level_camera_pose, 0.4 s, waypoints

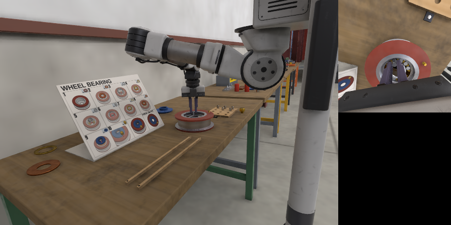R 105 251 967, -1 100 2, 100 1 -7, 13. Base. Camera 324, -2 25 97, 100 7 0
R526563492499600502600501493013 B500500500

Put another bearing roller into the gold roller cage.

R526565492499600502600501493010 B500499500
